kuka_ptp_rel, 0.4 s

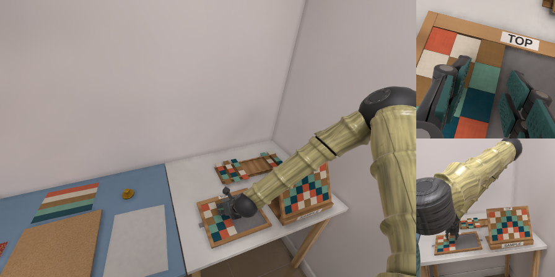R joints 111 30 30 127 21 41 121, 644 -105 56, 52 23 -83, 28 -96 -9, 45. Torso joints 734. Base. Camera 139 -4 801, 83 -3 -56, -4 -100 0

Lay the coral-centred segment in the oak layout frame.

PTP_REL {A1 3.73, A2 -1.41, A3 -2.21, A4 -8.23, A5 4.05, A6 -8.36, A7 -3.39}
SET_torso({t1 1.3})
